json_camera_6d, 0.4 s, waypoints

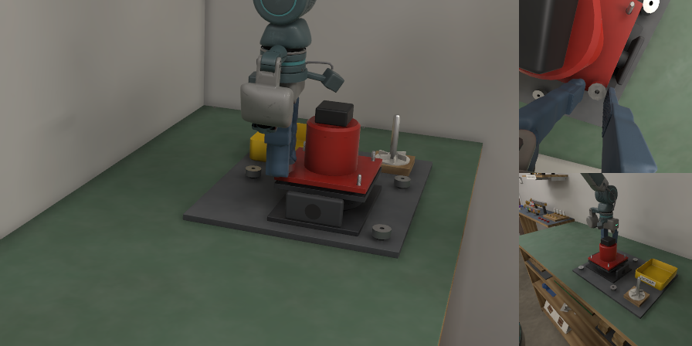R 27 -9 1140, -3 93 36, -23 34 -91, 34. Camera 488, 4 -93 -36
{"arm": {"position": [0.027, -0.009, 1.140], "rotation": [0.973, 0.112, -0.199, -0.226, 0.343, -0.912], "gripper": 0.034}}

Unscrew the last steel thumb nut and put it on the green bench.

{"arm": {"position": [0.027, -0.010, 1.141], "rotation": [0.962, 0.134, -0.237, -0.269, 0.336, -0.903], "gripper": 0.034}}
